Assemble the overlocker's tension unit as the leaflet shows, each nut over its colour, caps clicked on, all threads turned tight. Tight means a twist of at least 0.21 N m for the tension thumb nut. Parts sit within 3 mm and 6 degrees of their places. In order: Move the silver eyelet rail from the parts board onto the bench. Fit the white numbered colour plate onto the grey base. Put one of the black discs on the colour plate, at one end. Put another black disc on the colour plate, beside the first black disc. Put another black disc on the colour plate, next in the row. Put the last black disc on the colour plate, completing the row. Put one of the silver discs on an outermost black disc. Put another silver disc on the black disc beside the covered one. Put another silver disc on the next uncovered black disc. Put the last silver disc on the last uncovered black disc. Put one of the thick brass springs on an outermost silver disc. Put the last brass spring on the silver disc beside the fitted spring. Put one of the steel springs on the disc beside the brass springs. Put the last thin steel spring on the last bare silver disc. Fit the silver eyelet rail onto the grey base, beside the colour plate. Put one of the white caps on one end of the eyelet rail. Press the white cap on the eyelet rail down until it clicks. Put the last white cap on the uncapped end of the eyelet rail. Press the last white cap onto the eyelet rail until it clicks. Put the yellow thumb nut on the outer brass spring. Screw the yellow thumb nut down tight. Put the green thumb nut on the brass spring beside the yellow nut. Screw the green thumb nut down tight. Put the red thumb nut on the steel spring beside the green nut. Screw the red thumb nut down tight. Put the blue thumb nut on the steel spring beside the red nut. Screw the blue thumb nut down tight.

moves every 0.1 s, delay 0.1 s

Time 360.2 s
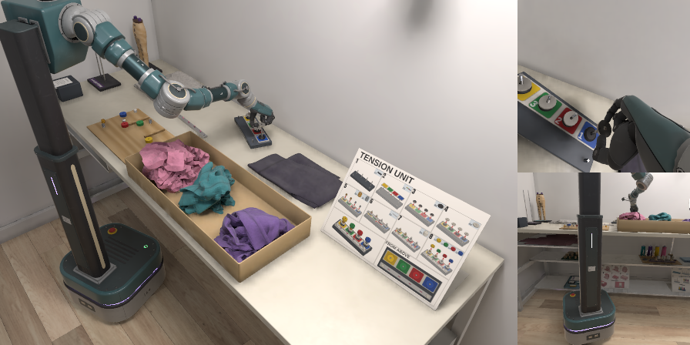C537 R505739643499600500594501535014t517527606i517567608m506544563r490543556l478541551e428670573

Rt501506499i502491496m500501500
hold
hold
hold
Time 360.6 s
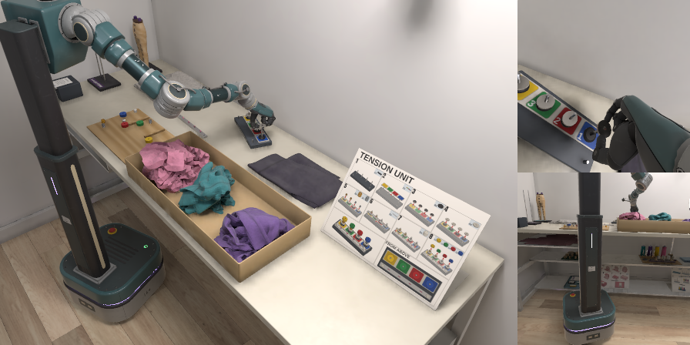C537 R505739643500600500594500535015t517526607i518566607m506545563r490543556l478541551e428670573

hold
R498498499
hold
Rt500508496i500495498
